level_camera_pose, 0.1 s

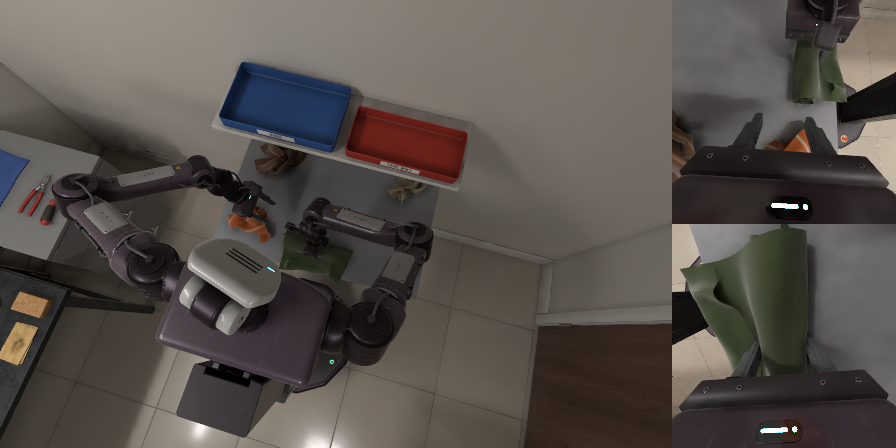R -68 1266 282, -1 100 -3, 29 3 96, 62. L -231 1168 383, 54 82 -17, -29 -1 -96, 60. Base. Camera 2041, 0 96 28, 100 0 0
R483817320499600497529503596062 L442792346554582483471499404060 B500500500

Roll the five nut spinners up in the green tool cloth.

R483817321500600498529503596059
